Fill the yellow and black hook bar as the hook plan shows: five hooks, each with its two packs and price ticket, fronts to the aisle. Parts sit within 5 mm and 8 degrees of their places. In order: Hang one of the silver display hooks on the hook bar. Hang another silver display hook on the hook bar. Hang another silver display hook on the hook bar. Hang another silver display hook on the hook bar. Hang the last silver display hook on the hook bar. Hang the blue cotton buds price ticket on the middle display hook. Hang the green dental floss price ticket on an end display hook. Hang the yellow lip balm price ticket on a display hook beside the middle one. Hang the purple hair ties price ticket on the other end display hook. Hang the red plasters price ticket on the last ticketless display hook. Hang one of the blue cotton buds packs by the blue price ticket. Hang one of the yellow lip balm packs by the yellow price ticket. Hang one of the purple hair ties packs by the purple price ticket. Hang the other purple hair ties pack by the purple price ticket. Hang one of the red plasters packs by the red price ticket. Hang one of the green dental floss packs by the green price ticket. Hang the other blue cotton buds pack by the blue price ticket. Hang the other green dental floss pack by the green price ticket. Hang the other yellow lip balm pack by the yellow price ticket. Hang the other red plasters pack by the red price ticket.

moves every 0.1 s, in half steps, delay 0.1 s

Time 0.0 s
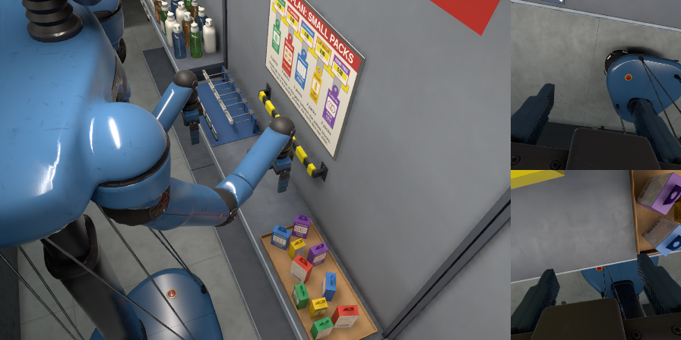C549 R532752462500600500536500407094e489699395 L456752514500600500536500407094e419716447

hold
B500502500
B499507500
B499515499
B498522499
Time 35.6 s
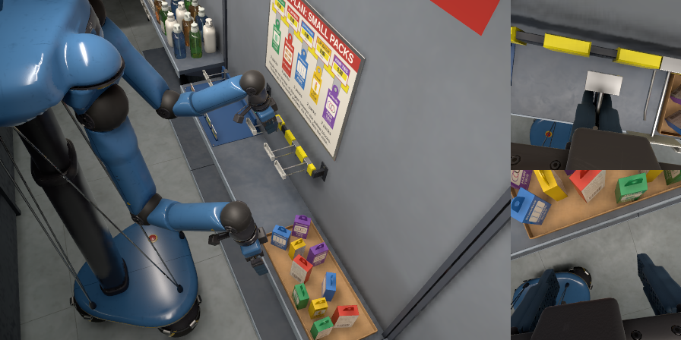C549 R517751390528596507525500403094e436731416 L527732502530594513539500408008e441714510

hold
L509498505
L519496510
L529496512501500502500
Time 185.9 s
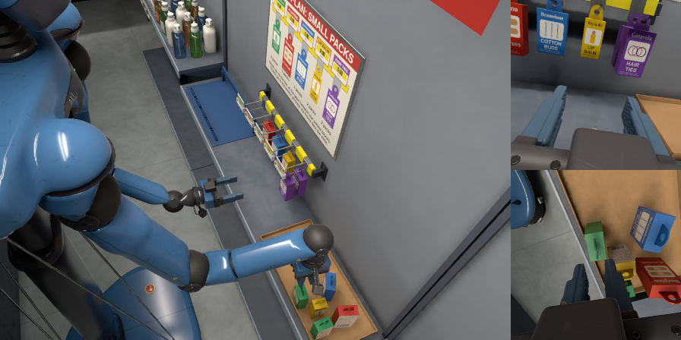C549 R551762376500600500597500524022e474721363 L502770465595501530530500405067e378728459

L497516430
L498510453500504500500
L500504474
hold
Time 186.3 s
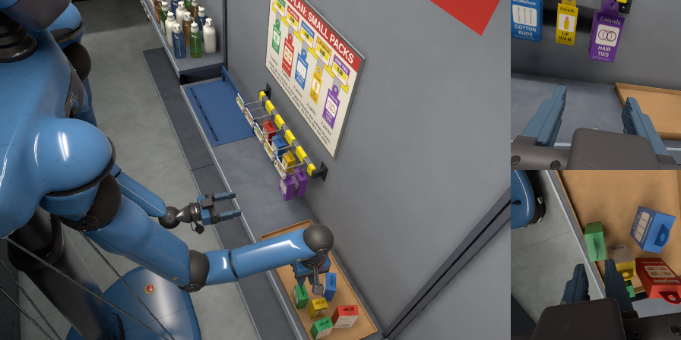C549 R551762376500600500597500524022e474721363 L501774452596500528528500404067e383729462

hold
hold
hold
R500512500500502500500
R500526500
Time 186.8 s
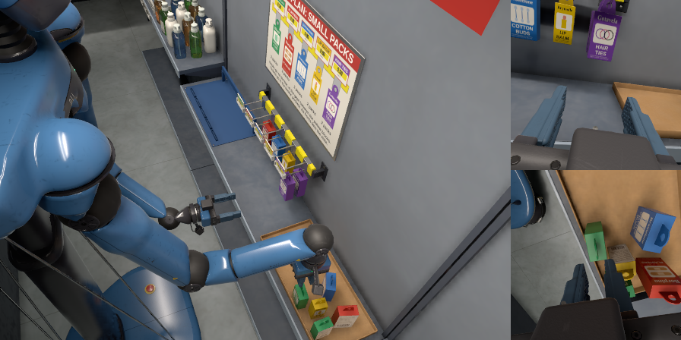C549 R551762376500600500597500524022e474721363 L501774451596500527527500404067e384729462

R498542501500504500500
R501550502
R501548502502502499500
R500542500
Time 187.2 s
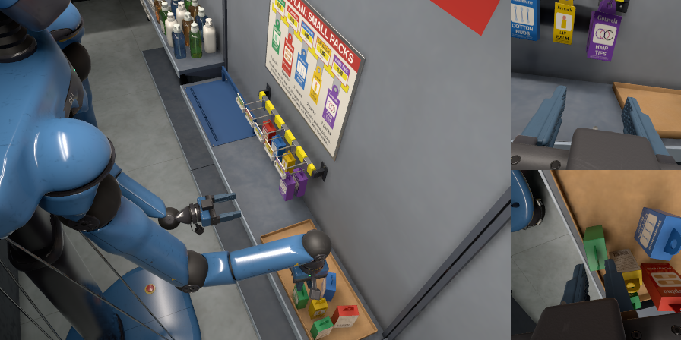C549 R551771377500600500598500522022e473722363 L501774451596500527527500404067e384729462

R497532499
R498522501
R500510500
R500502500
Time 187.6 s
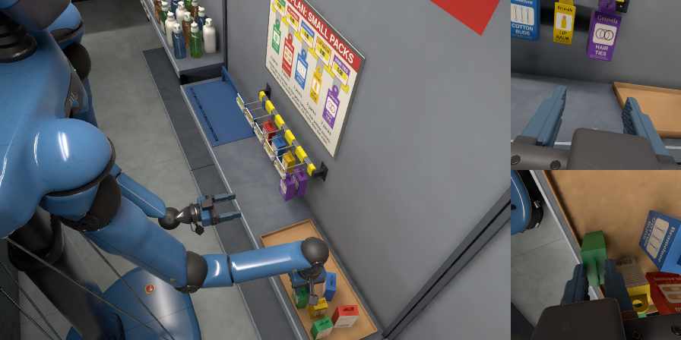C549 R551778377500600500598500521022e472722363 L501774451596500527527500404067e383729462

hold
hold
R500500500500500500478
hold
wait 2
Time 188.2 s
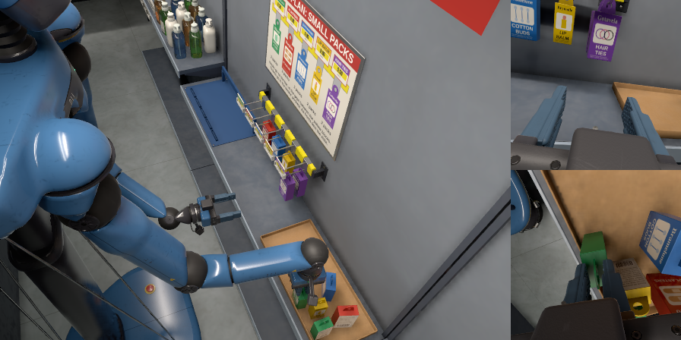C549 R551779377500600500598500521011e472722363 L501774451596500527527500404067e384729462

hold
hold
R500494500
R500486500
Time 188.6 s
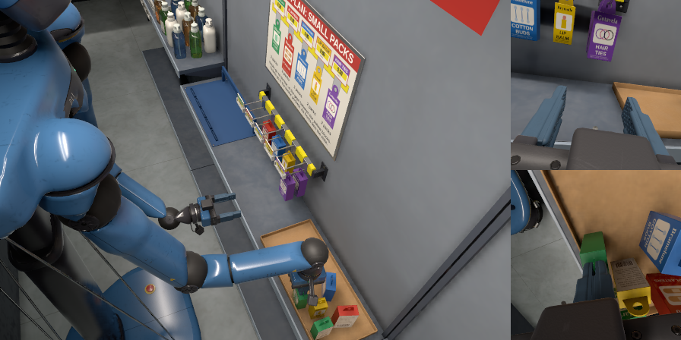C549 R551779377500600500598500521002e472722363 L501774451596500527527500404067e384729462

R497474503
R493460509
R484460530
R471470557
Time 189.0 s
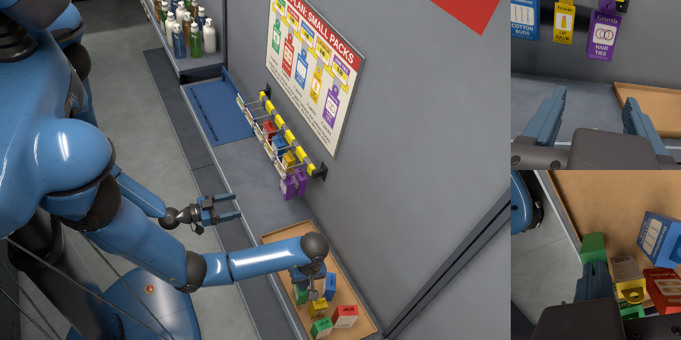C549 R550772378501600501598499521002e472722363 L501774451596500527527500404067e384729462

R461482579498498501500
R454490590
R454492594500498500500
R454494594
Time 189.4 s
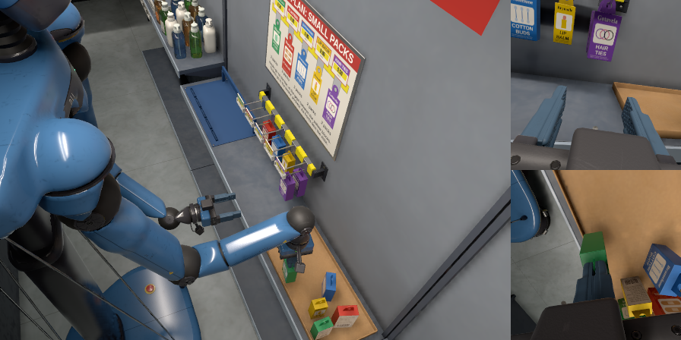C549 R541768396500600499598500522002e468723368 L501774451596500527527500404067e384729462

R451494593503498501500 L499500498
R451494593503496501500
R454494594
R454492594500498500500
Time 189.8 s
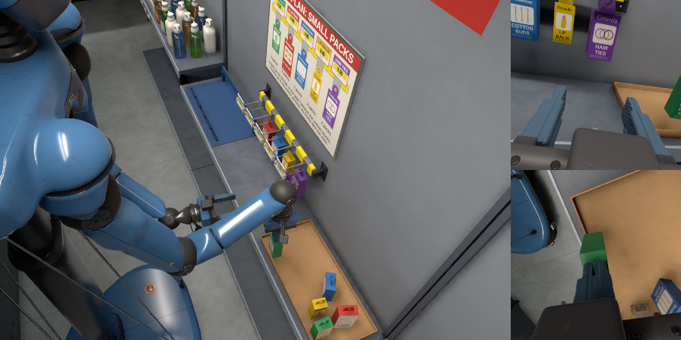C549 R531767417501600500597499524002e465723374 L501774451596500527527500404067e384729462

R451492593
R452492595501498502500
R453494592
R455492592502498499500
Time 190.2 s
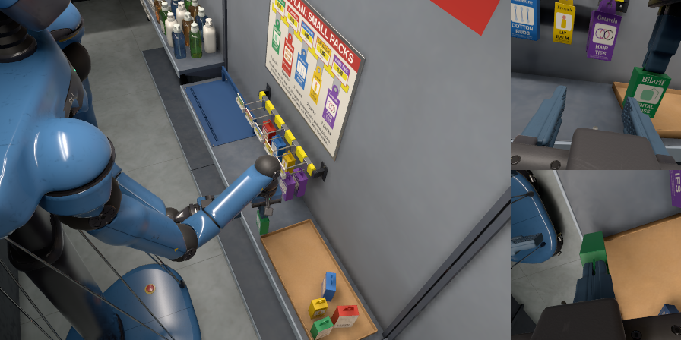C549 R521766438500600499597500525002e464721383 L501774451596500527527500404067e384729462

R462494578502496499500
R472496554
R484496530
R494498511
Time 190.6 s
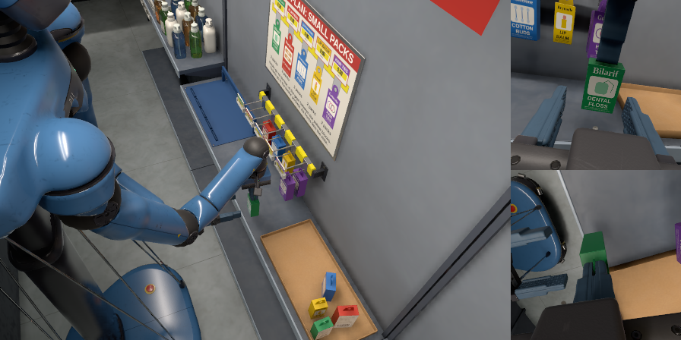C549 R513765454500600500596500527002e464718391 L501774451596500527527500404067e384729462

hold
hold
hold
L510498503
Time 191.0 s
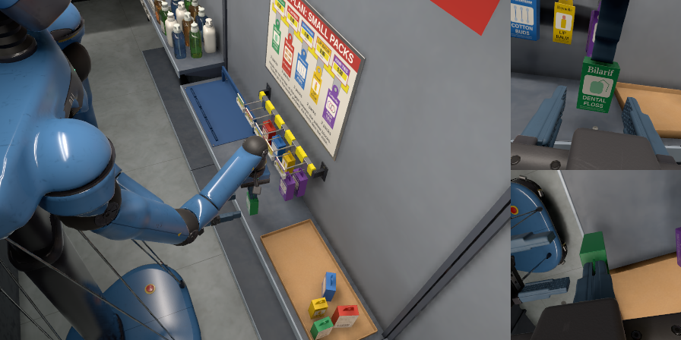C549 R513765454500600500596500527002e464718392 L501774451596500527527500404067e384729462

L522498506501500497500
L533498508
L542500509
L543500511
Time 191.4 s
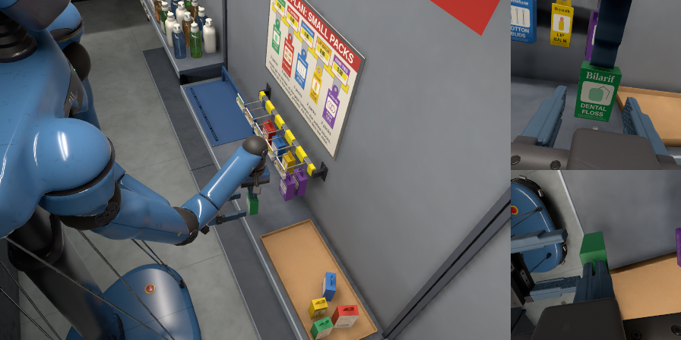C549 R513765454500600500596500527002e464718392 L506774453596499527527500404067e387729460

L539500510
L527498508
L517498506
L508500503
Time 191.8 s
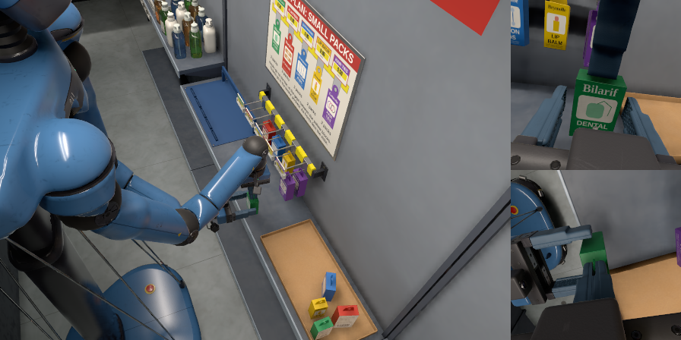C549 R513765454500600500596500527002e464718392 L514773454596499527527500404067e393730457

L503500501
hold
L500498500500500500477
hold
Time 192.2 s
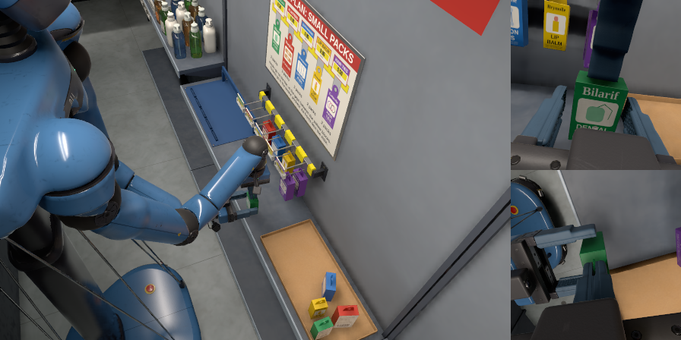C549 R513765454500600500596500527002e464718392 L515773455596499527527500404067e394730457

hold
hold
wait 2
R500500500500500500520
hold
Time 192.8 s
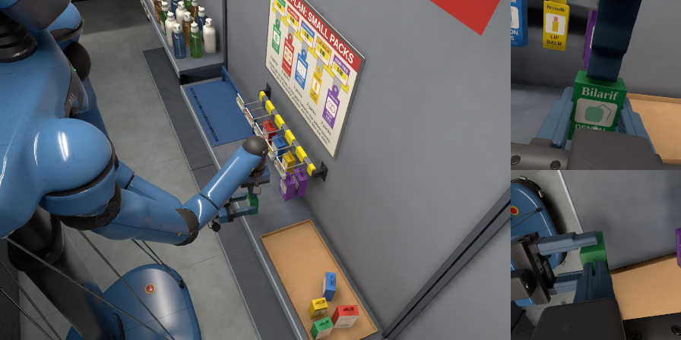C549 R513765454500600500596500527002e464718392 L515773455596499527527500404049e394730457

hold
hold
L499500498
hold
R499498498
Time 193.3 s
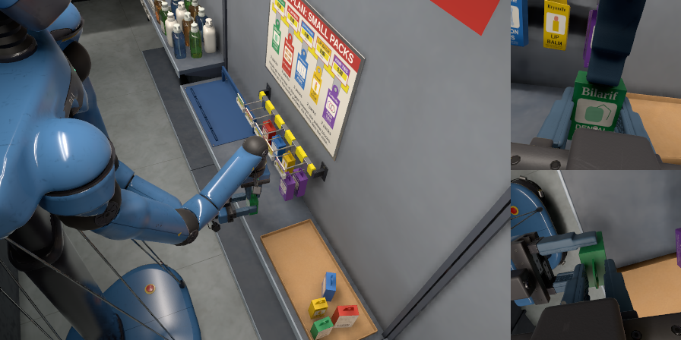C549 R513765454500600500596500527022e464718392 L515774455596499527527500404049e394730457

R501488493
R507478486
R515466472
R525460460 L499498503
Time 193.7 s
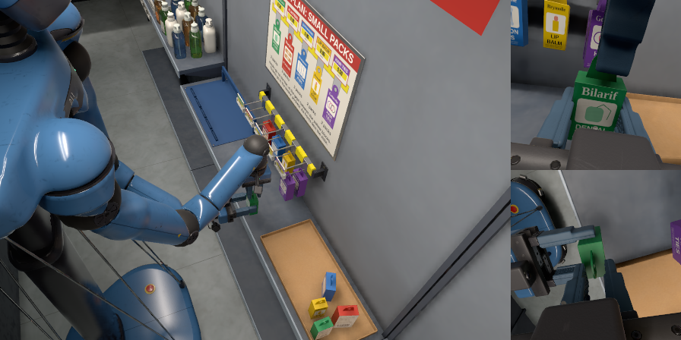C549 R514761452500600500596500527022e464718391 L515774455596499527527500404049e394730457

R542474444500506500500 L495496515
R559492433498512501500 L492492533
R567502425498512501500 L484486561500496500500
R571506424500512500500 L478480584
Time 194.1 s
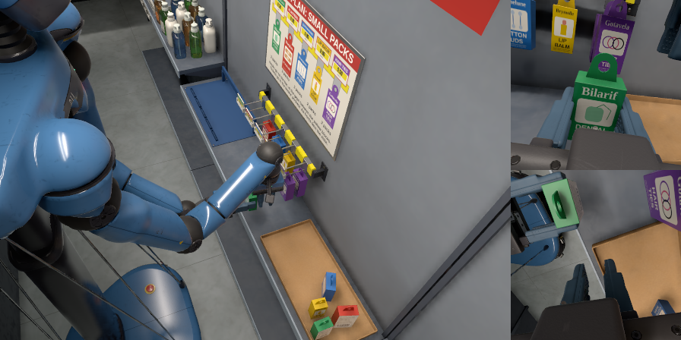C549 R525757439500600500598500522022e467718387 L514772460596499527527500404049e392730457

R570508422500514500500 L476478596500496500500
R571506424499514498500 L474476597500494500500
R571508424499512498500 L474474597499494498500
R570508422500512500500 L475476599499494498500
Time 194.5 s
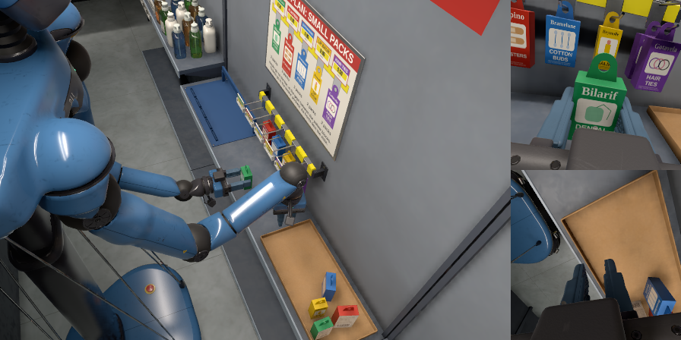C549 R540758422500600500599500512022e473718381 L508767481595500531531500405049e384729455

R567506425500512500500 L477478593500494500500
R565506431499512498500 L477480587500494500500
R564506433497512499500 L477480587500494500500
R562506434497512499500 L479478586500494500500
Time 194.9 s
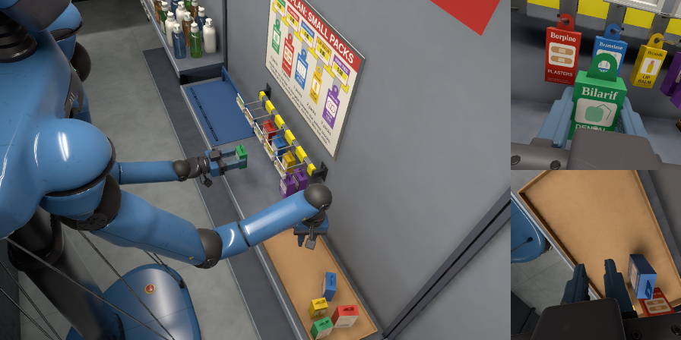C549 R555760405500600501600500503022e481715376 L504763501594500534534500406049e383729451

R561506432499512498500 L478478589
R566506428500512500500 L477478593500496500500
R562504434500512500500 L481478592500494500500
R544504454499514498500 L487482585
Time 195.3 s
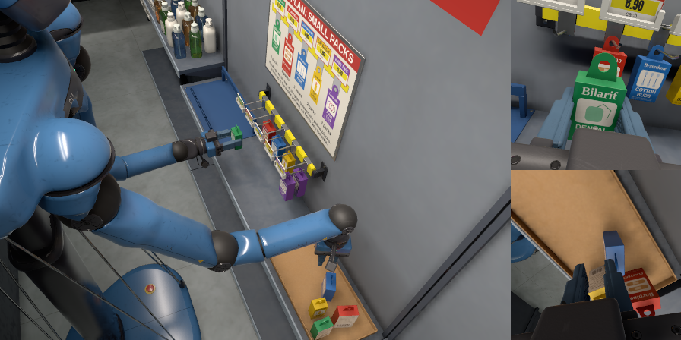C549 R569762389499600500600501493022e491710371 L499758522593500537537500407049e388729450

R526502472499512498500 L493484572500498500500
L498490548
L500496526
R498500501
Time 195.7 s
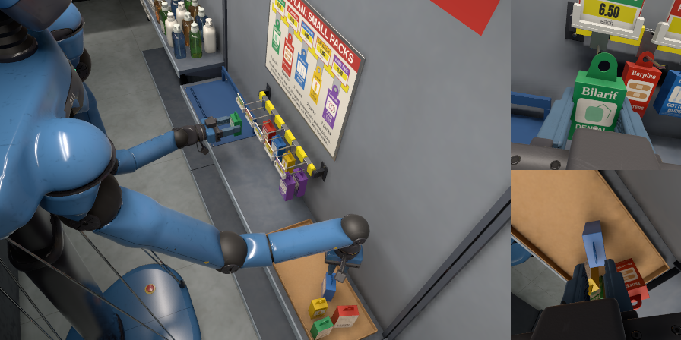C549 R574762384500600500599500487022e496706368 L498755535592500539539500408049e394730455

hold
hold
hold
hold
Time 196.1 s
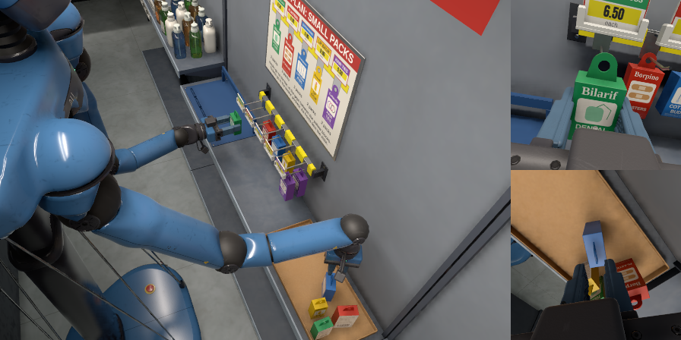C549 R574762384500600500599500487022e495706368 L498755536592500539539500408049e395730455

R498504501 L509498505
R498510501 L518498508
R500518500 L529498512500498500500
R499526498 L534498514
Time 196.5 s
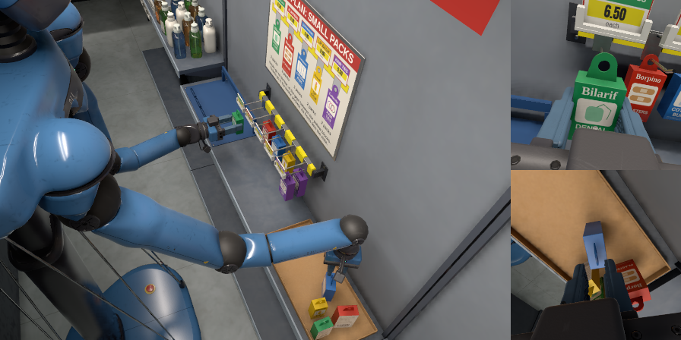C549 R574764384500600500599500487022e495706368 L501755537592500539539500408049e396730457

R501530497 L531500513499500503500
R500530500 L523502510
R500526500 L518502508
R498524501 L516504507
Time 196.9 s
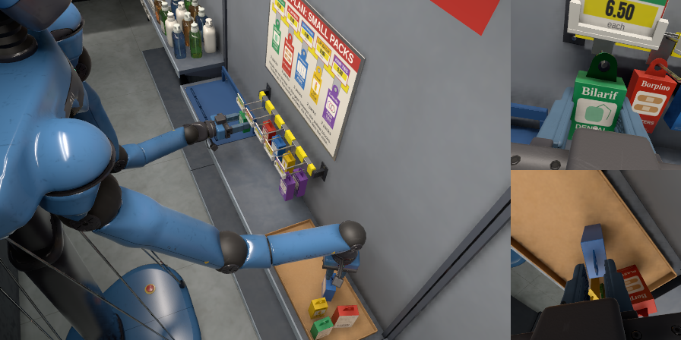C549 R574771384500600500599500487022e496706368 L507755540592501539539500408049e400729461

R500522500 L519504510
R500520500 L523502510
R500514500 L531500513
R500508500 L537500517
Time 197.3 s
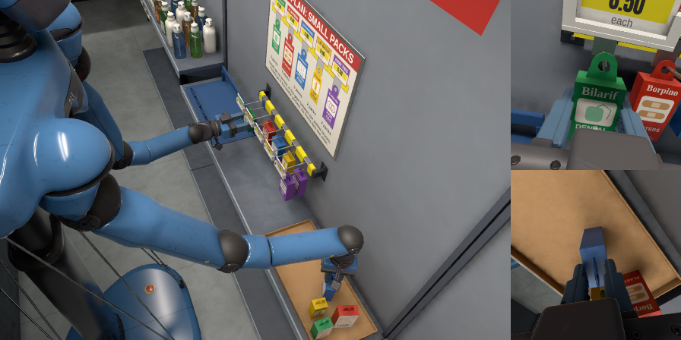C549 R574776384500600500599500487022e496706369 L512756542592501539539500408049e404729465

L540500518
R500500500 L538502515
L526502511
L513502506
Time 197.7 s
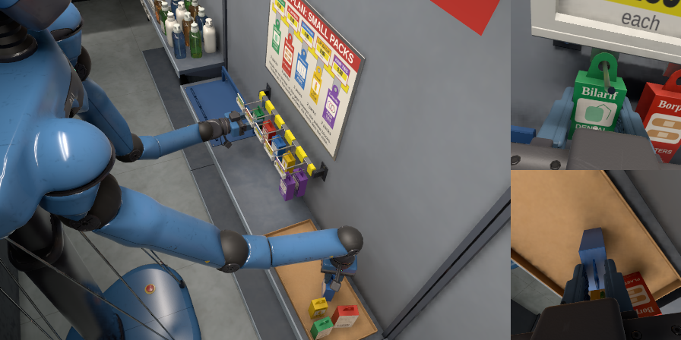C549 R574776384500600500599500487022e496706369 L521756545592500539539500408049e411727471

L505502502
hold
hold
R500500500500500500478 L498498501500500500510
hold
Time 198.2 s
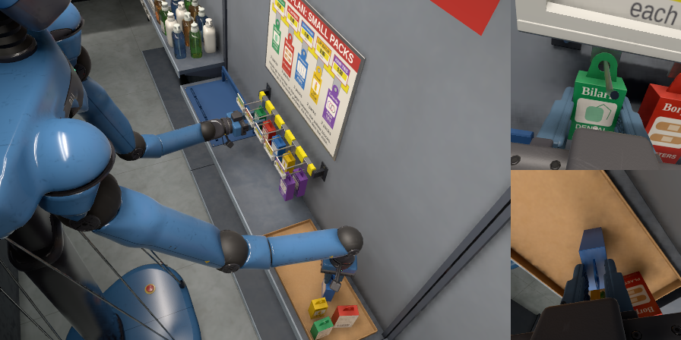C549 R574776384500600500599500487022e496706369 L522757546592501539539500408049e413726473

hold
hold
R499498498
hold
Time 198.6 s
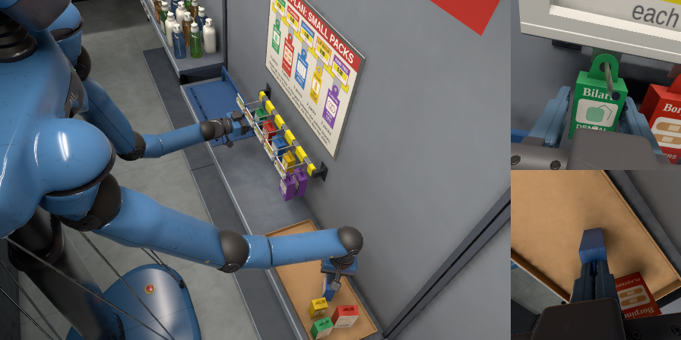C549 R574776384500600500599500487002e496706369 L522757546592501539539500408059e413726473

R500498500 L497500499
R500492500 L490500496
R498482501 L478500489
R492468501 L457500479
